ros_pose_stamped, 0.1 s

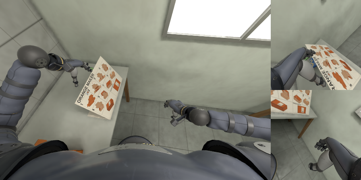R 328 -221 166, 0 1 -100, 94 34 0, 60, tips 15 10 124, 21 85 125, 4 84 125, -12 85 121, -27 83 111. L 459 286 358, -4 3 -100, -94 34 5, 96, tips 15 12 123, 21 -106 124, 4 -106 126, -13 -107 121, -27 -101 104. Base. Head 0 58. Camera 116 0 765, 53 0 -85, 0 -100 0
right_pose: {position: {x: 0.3281, y: -0.2205, z: 0.1659}, orientation: {x: -0.574, y: -0.819, z: -0.003, w: 0.001}}
right_gripper: {position: 0.0596}
right_thumb: {thumb_x: 0.0149, thumb_y: 0.0098, thumb_z: 0.1243}
right_index: {index_x: 0.0208, index_y: 0.0846, index_z: 0.1254}
right_middle: {middle_x: 0.0043, middle_y: 0.0843, middle_z: 0.1250}
right_ring: {ring_x: -0.0123, ring_y: 0.0850, ring_z: 0.1213}
right_little: {little_x: -0.0269, little_y: 0.0834, little_z: 0.1107}
left_pose: {position: {x: 0.4587, y: 0.2862, z: 0.3575}, orientation: {x: 0.573, y: -0.819, z: -0.025, w: 0.009}}
left_gripper: {position: 0.0960}
left_thumb: {thumb_x: 0.0149, thumb_y: 0.0123, thumb_z: 0.1229}
left_index: {index_x: 0.0211, index_y: -0.1057, index_z: 0.1242}
left_middle: {middle_x: 0.0037, middle_y: -0.1059, middle_z: 0.1256}
left_ring: {ring_x: -0.0126, ring_y: -0.1070, ring_z: 0.1214}
left_little: {little_x: -0.0270, little_y: -0.1014, little_z: 0.1038}
base: {forward: 0.0000, left: 0.0000, turn_left: 0.000}
head: {pan: -0.002, tilt: 1.011}

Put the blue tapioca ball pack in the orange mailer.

right_pose: {position: {x: 0.3296, y: -0.2206, z: 0.1653}, orientation: {x: -0.574, y: -0.819, z: -0.002, w: 0.002}}
right_gripper: {position: 0.0599}
right_thumb: {thumb_x: 0.0150, thumb_y: 0.0102, thumb_z: 0.1243}
right_index: {index_x: 0.0208, index_y: 0.0849, index_z: 0.1254}
right_middle: {middle_x: 0.0043, middle_y: 0.0841, middle_z: 0.1250}
right_ring: {ring_x: -0.0123, ring_y: 0.0844, ring_z: 0.1213}
right_little: {little_x: -0.0275, little_y: 0.0870, little_z: 0.1096}
left_pose: {position: {x: 0.4608, y: 0.2859, z: 0.3566}, orientation: {x: 0.572, y: -0.819, z: -0.026, w: 0.010}}
left_thumb: {thumb_x: 0.0150, thumb_y: 0.0123, thumb_z: 0.1229}
left_index: {index_x: 0.0211, index_y: -0.1057, index_z: 0.1243}
left_middle: {middle_x: 0.0037, middle_y: -0.1061, middle_z: 0.1256}
left_ring: {ring_x: -0.0126, ring_y: -0.1072, ring_z: 0.1214}
left_little: {little_x: -0.0277, little_y: -0.1046, little_z: 0.1018}
base: {forward: 0.0561, left: 0.0000, turn_left: 0.000}
